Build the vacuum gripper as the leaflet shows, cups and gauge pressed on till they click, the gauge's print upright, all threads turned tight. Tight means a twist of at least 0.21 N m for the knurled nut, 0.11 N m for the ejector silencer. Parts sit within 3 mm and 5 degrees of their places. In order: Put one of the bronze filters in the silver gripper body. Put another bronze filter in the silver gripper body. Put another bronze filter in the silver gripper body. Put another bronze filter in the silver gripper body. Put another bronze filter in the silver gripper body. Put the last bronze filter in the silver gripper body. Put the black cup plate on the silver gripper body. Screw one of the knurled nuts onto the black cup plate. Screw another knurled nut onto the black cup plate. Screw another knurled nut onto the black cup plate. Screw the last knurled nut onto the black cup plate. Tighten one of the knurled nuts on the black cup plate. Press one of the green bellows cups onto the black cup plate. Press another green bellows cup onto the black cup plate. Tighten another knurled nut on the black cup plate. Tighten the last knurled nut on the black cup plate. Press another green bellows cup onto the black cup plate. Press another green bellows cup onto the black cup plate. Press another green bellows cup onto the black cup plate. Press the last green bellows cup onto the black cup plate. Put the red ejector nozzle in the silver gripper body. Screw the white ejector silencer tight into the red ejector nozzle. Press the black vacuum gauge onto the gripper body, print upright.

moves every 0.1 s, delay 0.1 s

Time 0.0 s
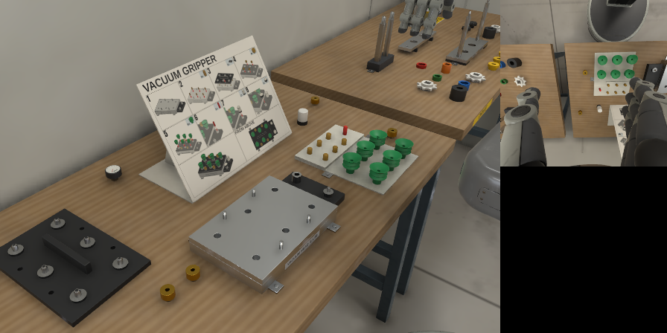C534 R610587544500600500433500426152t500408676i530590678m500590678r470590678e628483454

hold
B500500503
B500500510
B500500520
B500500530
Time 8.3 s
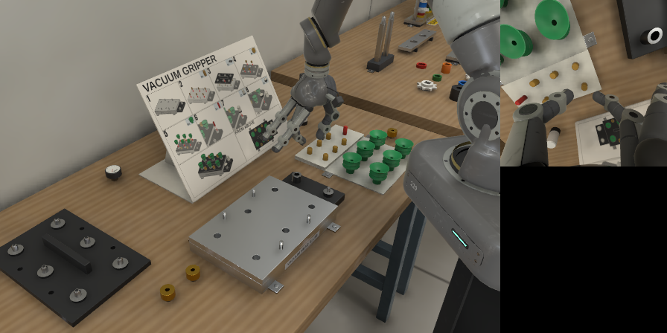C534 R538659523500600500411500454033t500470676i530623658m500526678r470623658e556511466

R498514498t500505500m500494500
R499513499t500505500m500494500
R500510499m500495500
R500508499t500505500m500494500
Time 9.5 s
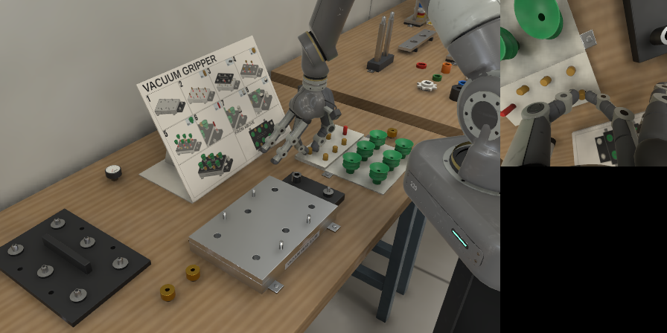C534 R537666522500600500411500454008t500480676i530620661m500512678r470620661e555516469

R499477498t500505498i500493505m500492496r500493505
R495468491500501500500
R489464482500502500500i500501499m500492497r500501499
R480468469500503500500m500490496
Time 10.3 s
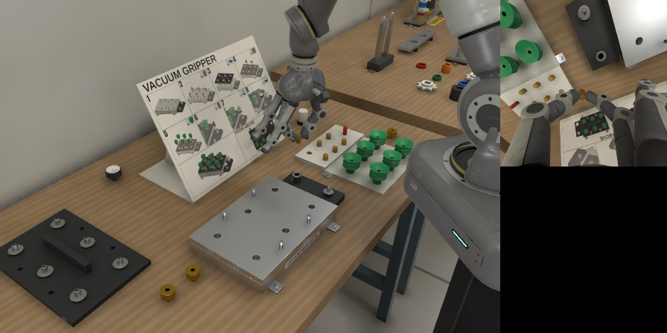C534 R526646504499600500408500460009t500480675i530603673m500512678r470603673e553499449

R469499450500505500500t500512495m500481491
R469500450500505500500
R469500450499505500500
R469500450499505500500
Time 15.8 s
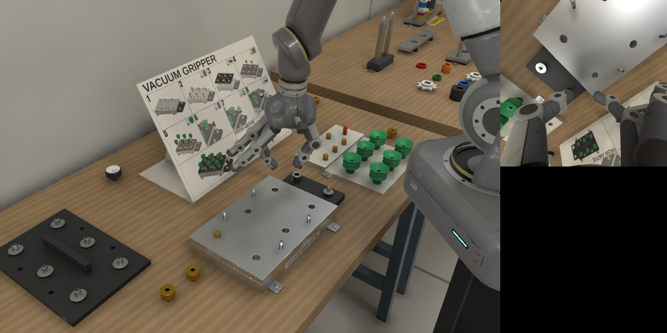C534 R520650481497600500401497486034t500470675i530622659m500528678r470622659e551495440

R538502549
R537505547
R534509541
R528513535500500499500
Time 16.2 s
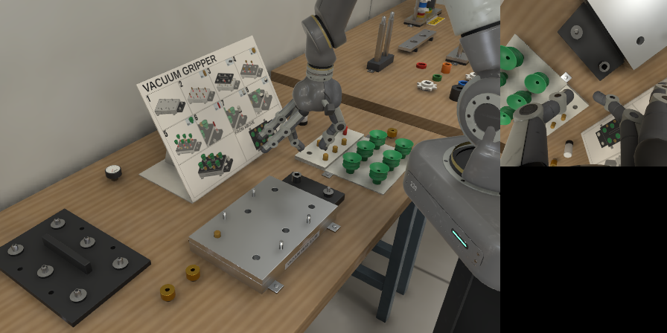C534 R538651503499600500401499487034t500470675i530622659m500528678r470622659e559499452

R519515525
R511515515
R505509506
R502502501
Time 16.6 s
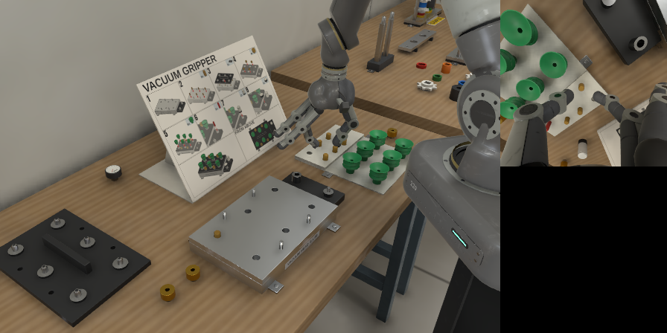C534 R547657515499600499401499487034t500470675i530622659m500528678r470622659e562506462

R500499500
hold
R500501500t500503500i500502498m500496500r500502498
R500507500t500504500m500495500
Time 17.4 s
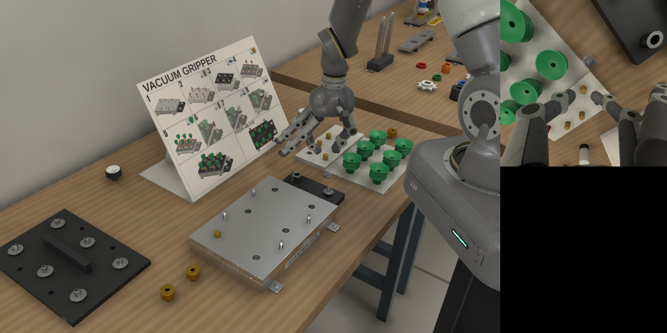C534 R548663515500600500401500487025t500474675i530621660m500523678r470621660e560509465

R500509500t500504500m500495500
Rt500504500m500495500
Rt500504500m500495500
Rt500504500m500495500
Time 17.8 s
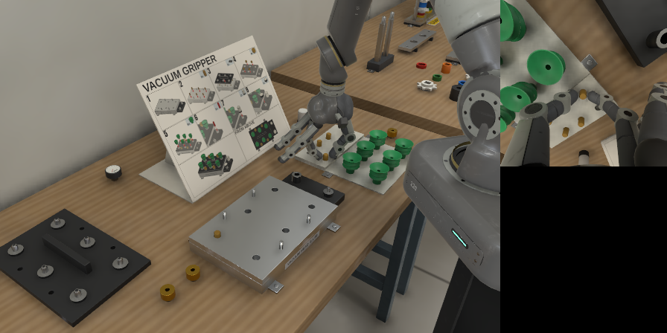C534 R547666515500600501401500487015t500478675i530621661m500517678r470621661e559511467

Rt500504501m500495500
Rt500503499i500503497m500493497r500503497
Rt500508497i500499500m500486494r500499500
R500499500t500512494i500495504m500480490r500495504
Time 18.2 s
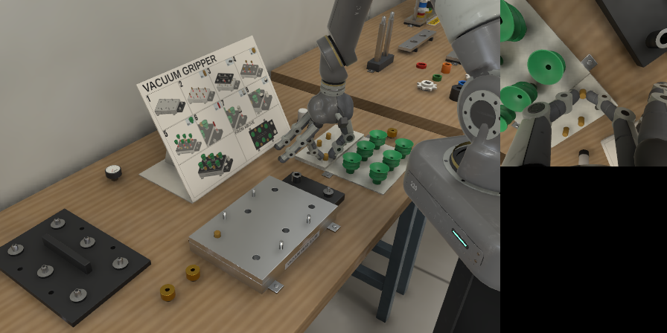C534 R547666515500600501401500487010t500480676i530620661m500514678r470620661e559511467

R500489500i500493505r500493505
R499478497t500513495i500495504m500480491r500495504
R495470488i500497502r500497502e499479477
R490468478500501500500i500499500r500499500e496476470
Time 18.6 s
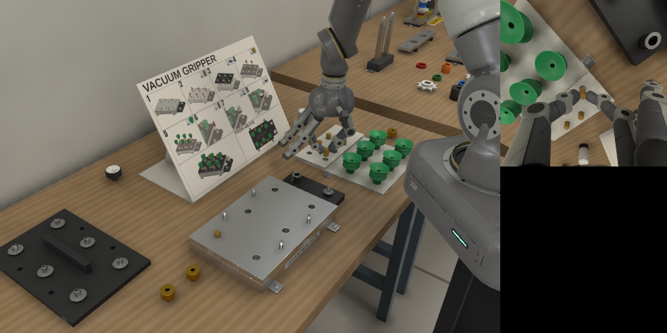C534 R547660514500600501401500487008t500482675i530609670m500513678r470609670e560508464

R483474465i500499501r500499501
R478482454499501500500i500496502r500496502
R475490449499501500500i500494503r500494503
R475496447499502499500i500496502r500496502
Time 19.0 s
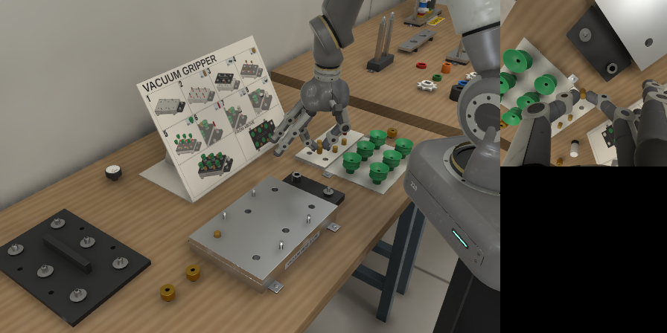C534 R539649497500600501401500489008t500482675i530607671m500513678r470607671e558497450

R475499447i500495503r500495503
R475500447500501500500i500494503r500494503
R475500447500502501500
R475500447
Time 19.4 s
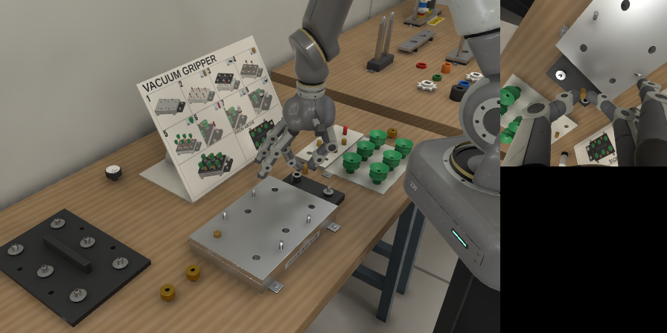C534 R527649473500600501400500491008t500482675i530600674m500513678r470600674e552492436

R475500447499501500500i500497501r500497501
R475500447
R475499447499501500500
R475500447
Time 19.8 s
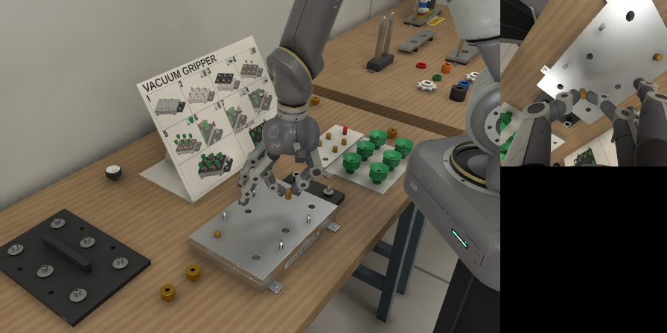C534 R516649450500600501400500493008t500482675i530596676m500513678r470596676e547490423

R475502448499501500500
R476503450499502500500
R479506456
R483509463
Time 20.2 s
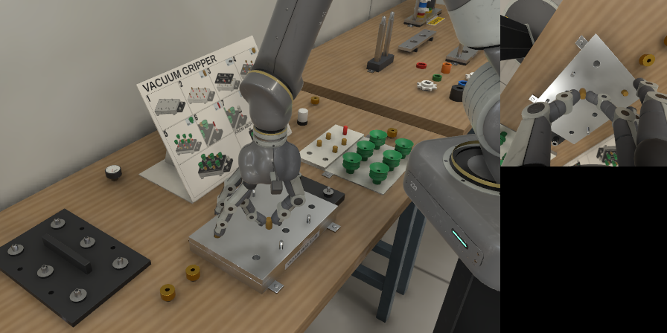C534 R505650427501600500400501496008t500482675i530596676m500513678r470596676e542491409

R487511474499500501500
R492511483499501501500
R496507492
R499502498
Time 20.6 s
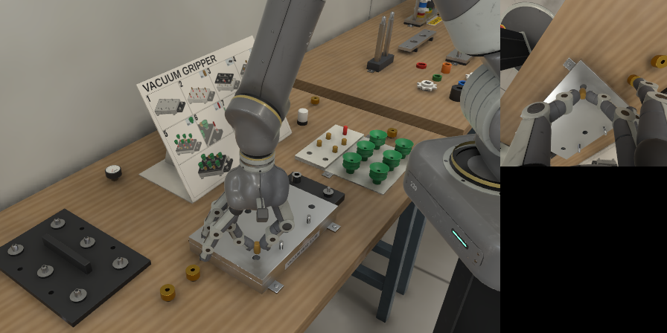C534 R500655417500600500400500496008t500482675i530596676m500513678r470596676e536494403

hold
hold
hold
R501502500500500503500
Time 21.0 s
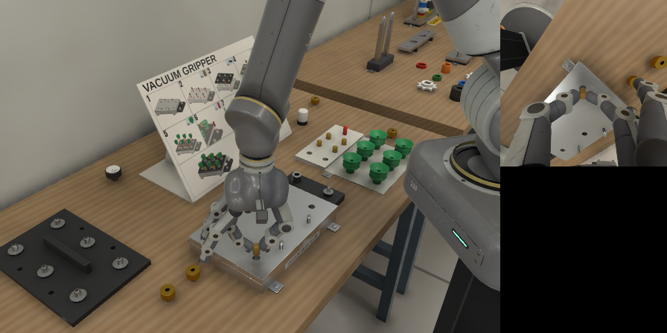C534 R500655417500600500400500497008t500482675i530596676m500513678r470596676e535494403

R502504501500500506500
R502504501
R501504501
R500506500
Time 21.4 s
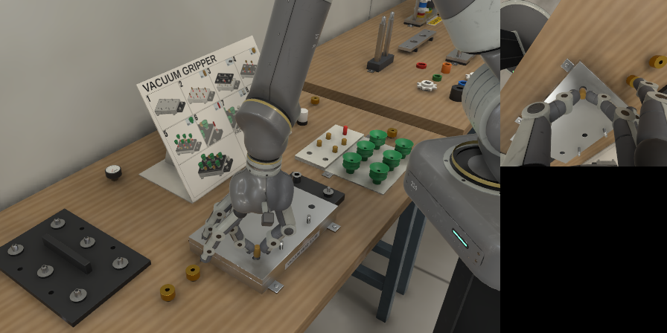C534 R501656417495600500400495496008t500482675i530596676m500513678r470596676e536494407

R500506500
R500505500
R500505500
R500503500
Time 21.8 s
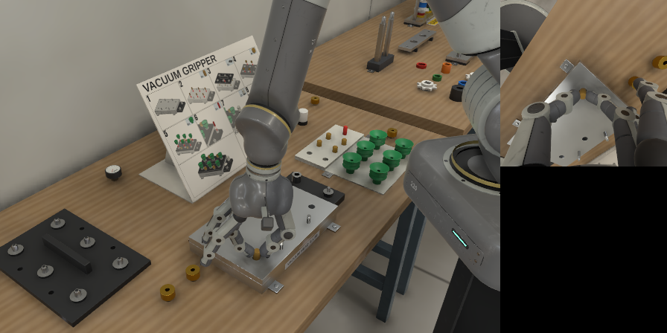C534 R501659417495600500400495497008t500482675i530596676m500513678r470596676e534496408

R500500500
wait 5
R500500500501499500500t500511496i500499500m500482492r500499500
Rt500505498m500492497
R500500500500499500500t500499500i500501500m500501500r500501500
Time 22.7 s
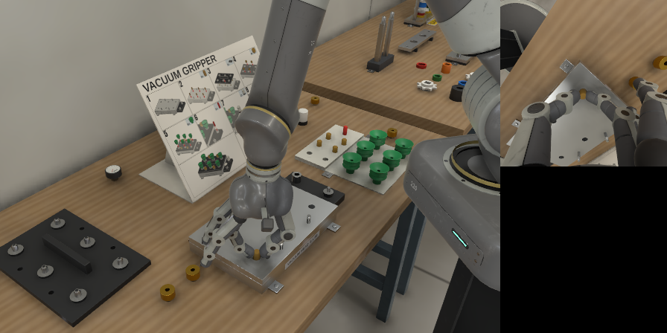C534 R501659417495600500400495496008t500482675i530595676m500513678r470595676e533496407

Rt500498500i500501500m500502500r500501500
Rt500497500m500502500
R500498500t500496500m500503499
R500489500t500489500i500511494m500511499r500511494
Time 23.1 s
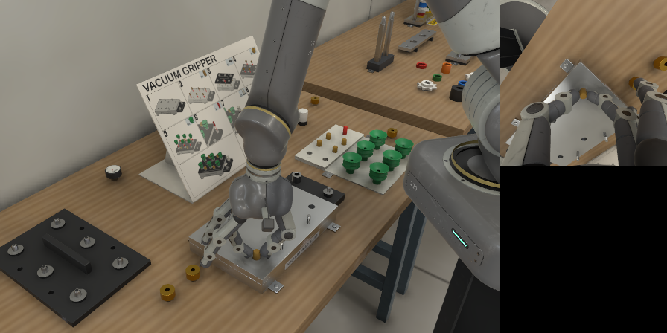C534 R501659417495600500400495495012t500480675i530596676m500516678r470596676e533496407

R501480501500501500500i500517490m500511500r500517490
R504480509500505500500t500494501i500517490r500517490
R508485520500509500500i500516489r500516489
R513491535500515500500i500513490r500513490
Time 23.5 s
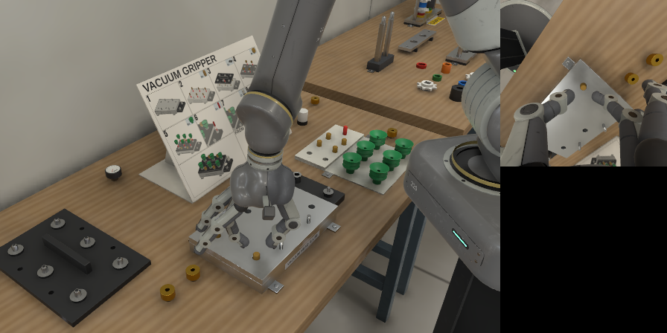C534 R502652418495600500400495498031t500471675i530610668m500526678r470610668e540492406

R517495546500521499500i500510492r500510492
R520498553500524499500i500506495r500506495
R521499556500525499500
R522500557500526499500t500499500
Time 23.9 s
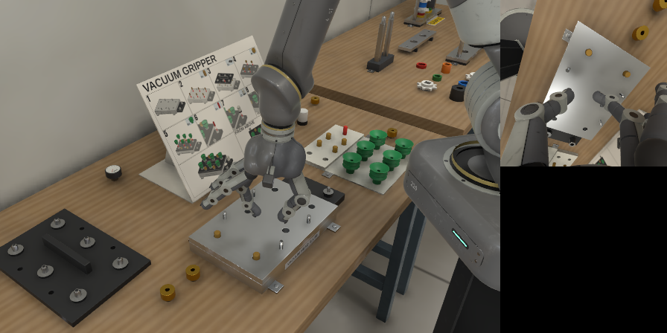C534 R509650437495600502404495527033t500471676i530623658m500527678r470623658e544490413

R522500557500526499500i500501499r500501499
R522500557500526499500
R521500557500526499500
R521500557500525500500
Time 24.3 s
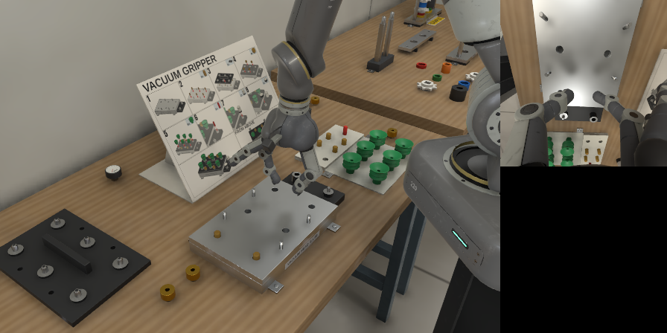C534 R519649463497600502423497563034t500470676i530624657m500527678r470624657e545492424

R522500557500525500500
R522499557500526499500
R521499556500526499500
R521500556500525500500
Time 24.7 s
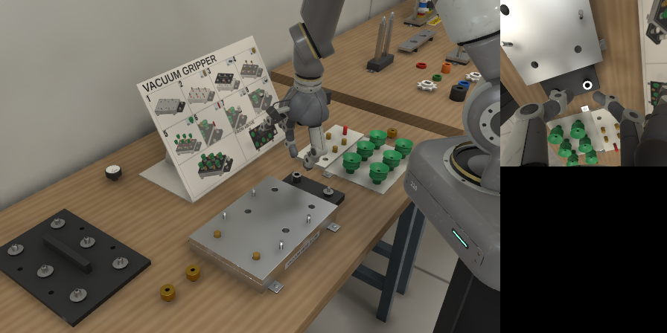C534 R528649488499600501454498589034t500470676i530624657m500527678r470624657e543497436

R522500557501525500500
R522502557500525500500
R521505554500524500500
R518510548500522500500
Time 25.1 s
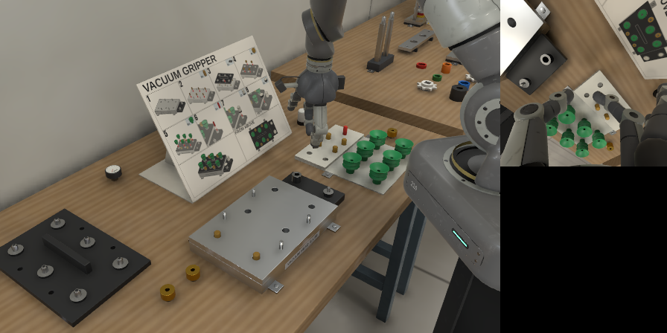C534 R538650513500600501491499600034t500470676i530624657m500527678r470624657e541506448

R515513539501518500500
R510514527501512500500
R506513517501507500500
R503508507
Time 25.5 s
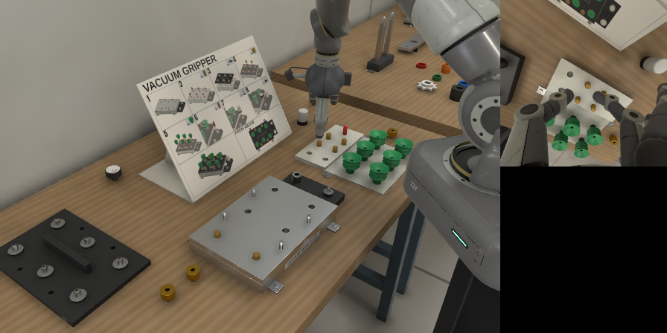C534 R545655531500600500519500598034t500470676i530624657m500527678r470624657e539517460

R501503501501501500500
R500500499
hold
hold
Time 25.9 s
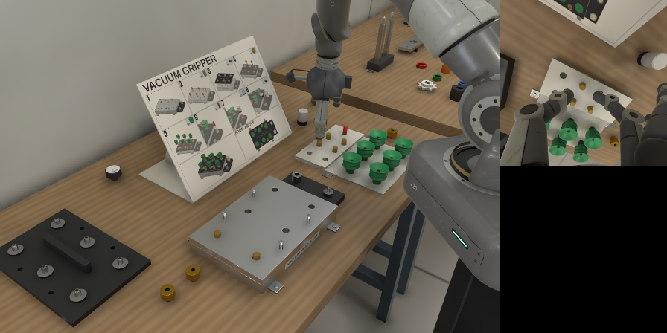C534 R546657533500600501522499597034t500470676i530624657m500527678r470624657e539520462

hold
R499507499t500506500m500495500
R499515499499500501500
R500517500m500495500
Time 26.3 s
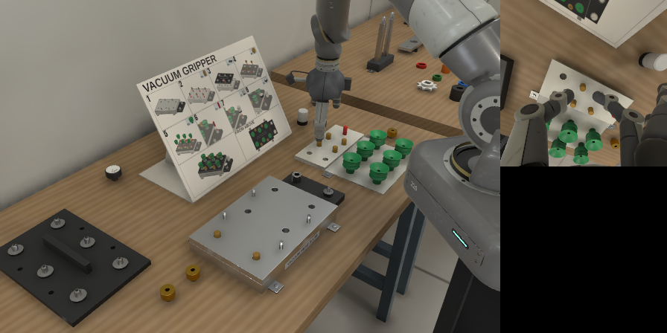C534 R545659533500600500522500597030t500472676i530624657m500525678r470624657e539520462

R500514500t500506500m500495500
R499512499t500506500m500495500
R500509499t500506500m500495500
R500505500t500506500m500495500
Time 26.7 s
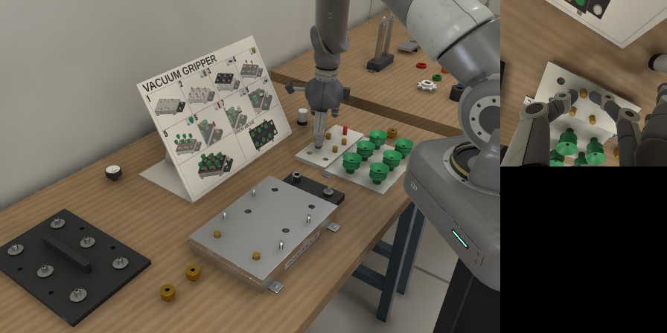C534 R545666533500600500522501597017t500479676i530624657m500519678r470624657e539524465

Rt500506500m500495500
Rt500505500m500495500
Rt500503499i500500501m500495498r500500501
Rt500507496i500495504m500488494r500495504
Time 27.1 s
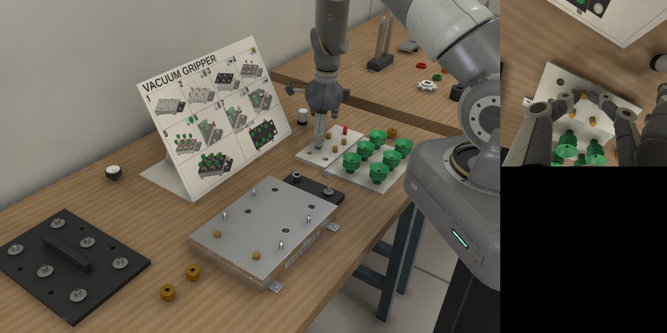C534 R545666533499600500522500597010t500483677i530625657m500517679r470625657e539525466

Rt500512494i500493506m500481491r500493506
R500499500t500513494i500490509m500480491r500490509
R500488500i500493505r500493505
R499477498500499500500i500495504r500495504
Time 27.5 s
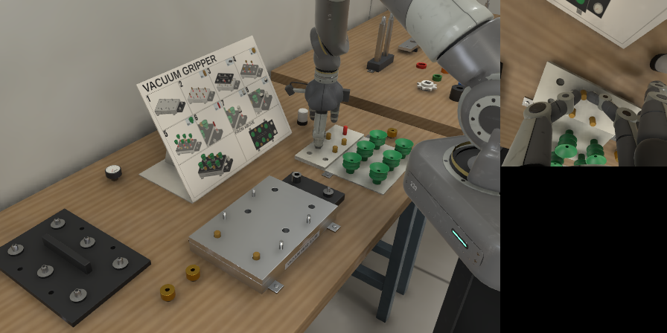C534 R545666533499600500522501597008t500484675i530615666m500515677r470615666e539525466

R495468491500498500500i500494504r500494504
R489464481500497500500i500493505r500493505
R481468469500494500500i500495503r500495503
R475477458500492499500e492474461
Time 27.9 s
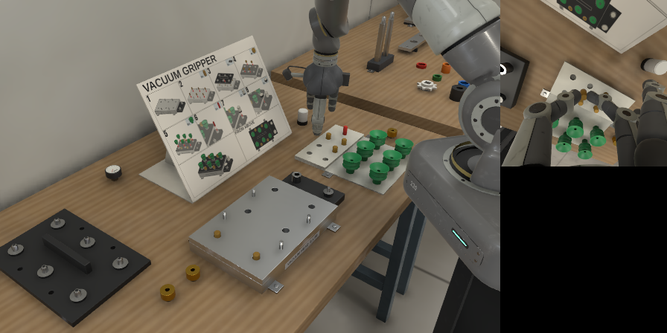C534 R542651527499600500518500598008t500484675i530608670m500515677r470608670e539515458

R471486452500491499500i500501499r500501499e490479461
R469493449499491499500
R470498449499491499500
R470500449499490500500
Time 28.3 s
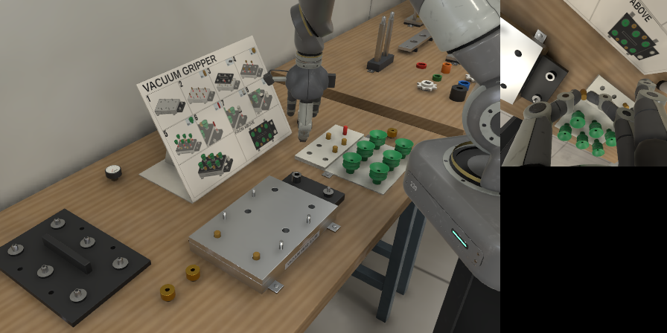C534 R529646505500600501505499600008t500484675i530603673m500515677r470603673e536505441

R470500449499490500500
R470500449500491500500
R469501449500491500500
R469502449499490500500
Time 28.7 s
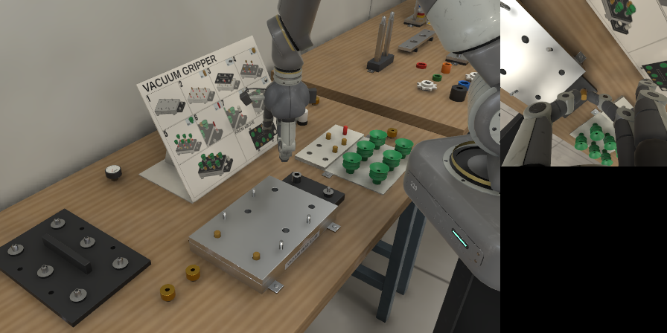C534 R515646483500600501490499599008t500484675i530604673m500515677r470604673e535499427

R470504451499490500500
R472507453499491500500
R476512458499493500500
R480515466500494500500
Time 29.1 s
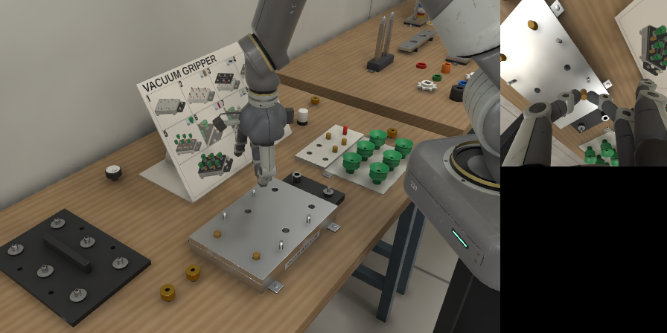C534 R502649461500600500476500597008t500484675i530604673m500515677r470604673e532498415

R486516476500495500500
R491514486
R496508494
R499502499
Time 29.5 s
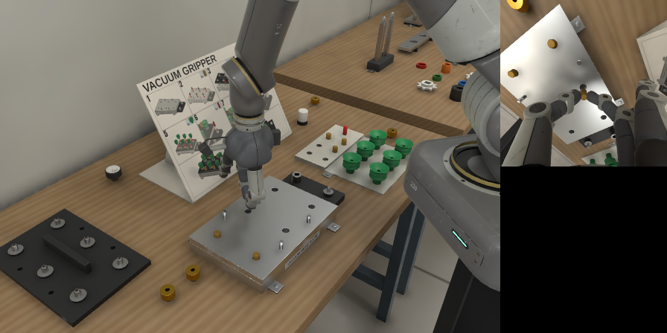C534 R497655452500600501470500596008t500484675i530604673m500515677r470604673e527501410

hold
hold
R500500500
R500502499502499501500
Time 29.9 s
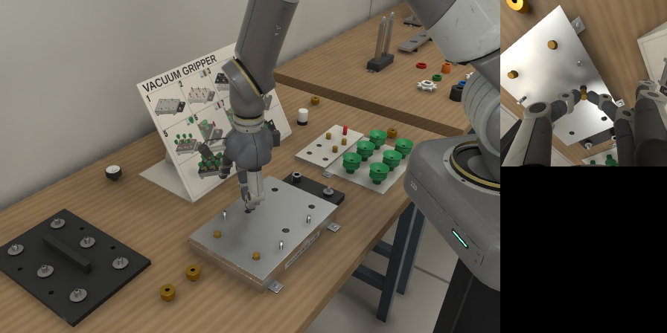C534 R497655452500600500471500596008t500484675i530604673m500515677r470604673e527502410

R499504498505499502500
R499505498
R500505499
R500505501
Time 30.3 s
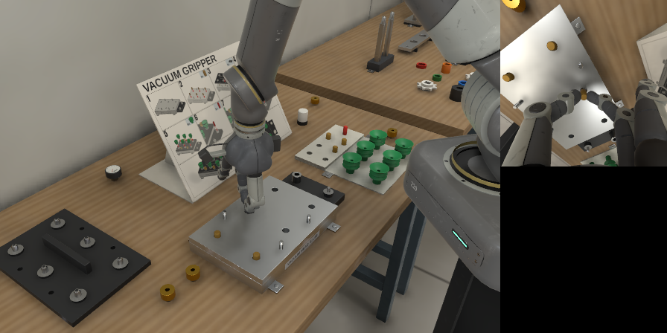C534 R496657451498600505470495595008t500484675i530604673m500515677r470604673e526502409

R500504500
R500504499
R500504500
R500503501
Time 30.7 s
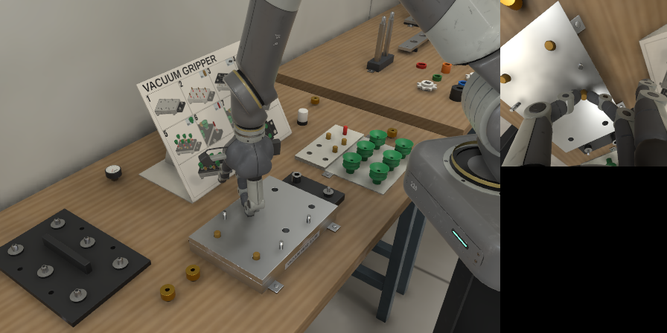C534 R496659451498600505470495595008t500484675i530604673m500515677r470604673e525503410

R500500500
hold
hold
hold
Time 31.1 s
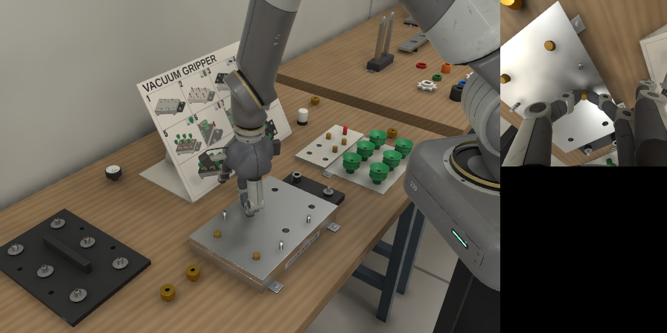C534 R496659451498600505470495595008t500484675i530604673m500515677r470604673e525503410

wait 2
Rt500509497i500503498m500485494r500503498
R500500501500499500500t500503499i500501499m500495498r500501499
Rt500499500i500501500m500501500r500501500
Rt500498500m500502500
Rt500497500m500503500
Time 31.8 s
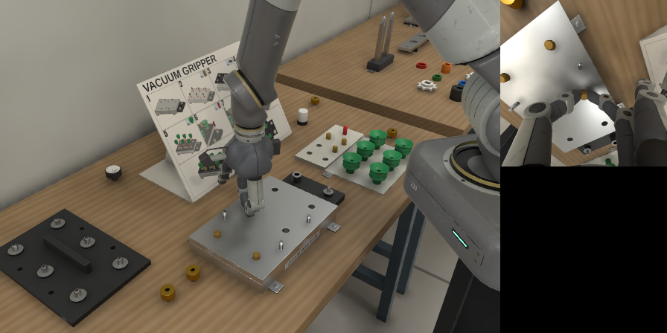C534 R496659452498600505469495595011t500483675i530602674m500517678r470602674e525503410

R500498500t500495500m500503500
R502489501t500487500i500511493m500510500r500511493
R504480504t500489500i500513491m500508500r500513491
R513480515500501500500i500515489r500515489
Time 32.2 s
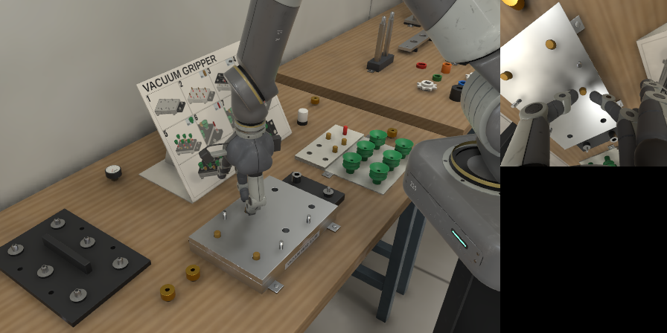C534 R497656452498600505469495595024t500476675i530609670m500523678r470609670e526502410

R522485528i500510492r500510492
R531491541499502499500i500509493m500501500r500509493
R537495548
R539498549499502500500i500505496r500505496
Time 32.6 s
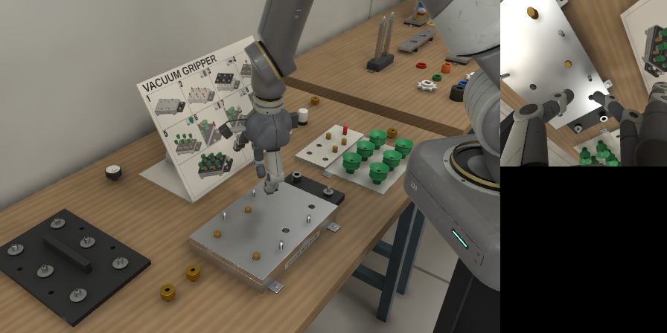C534 R508650466499600504471496596033t500470675i530621661m500527678r470621661e533497415

R540499549499502500500
R540500550499502499500
R540500550499502499500i500501499r500501499
R540500550500502500500i500502498r500502498
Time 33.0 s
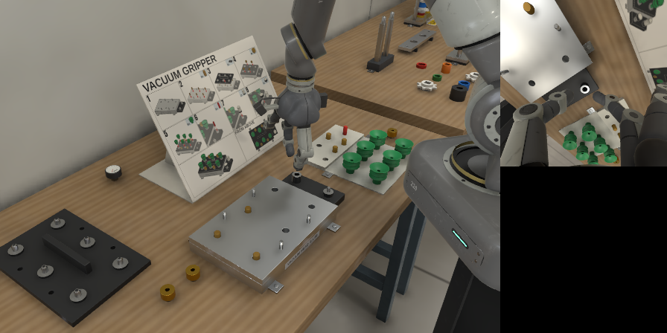C534 R526650488499600502474498596034t500470675i530623659m500527678r470623659e539498431

R540500549500503500500
R539502549
R538505548499502499500
R534509543499502499500r500503497
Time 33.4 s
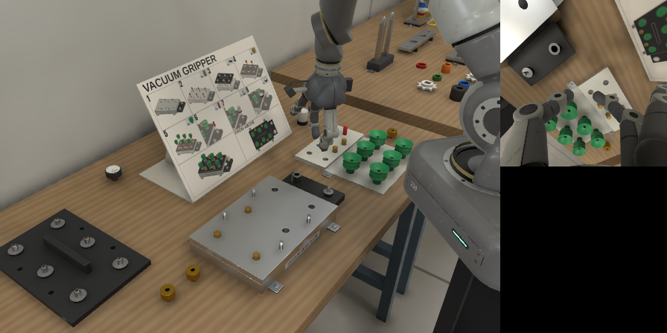C534 R543650510499600501477499597034t500470675i530623659m500527678r470623659e545502447

R528513536i500503497
R520515525501501500500
R512514515
R505508506
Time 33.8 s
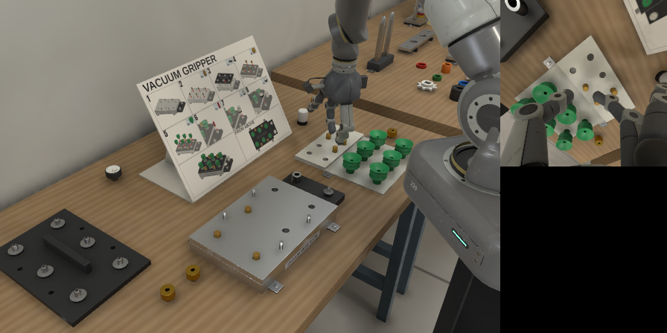C534 R555656524500600500479500598034t500470675i530623659m500527678r470622659e549510460

R501502501
hold
hold
R500507500t500503500i500502498m500496500r500502498
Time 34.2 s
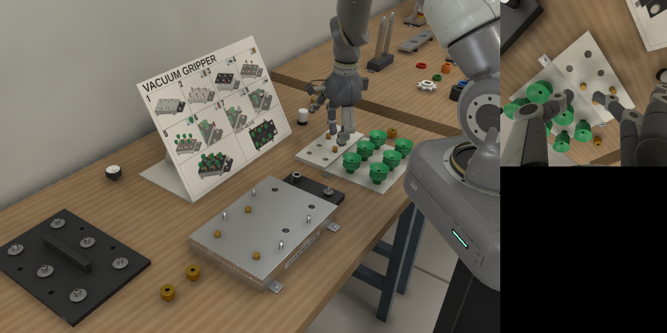C534 R556658525500600500479500598034t500470675i530622659m500527678r470622659e550512462

R499514500t500504500m500495500
R499516500
R499514500t500504500m500495500
R500512499t500504500m500495500
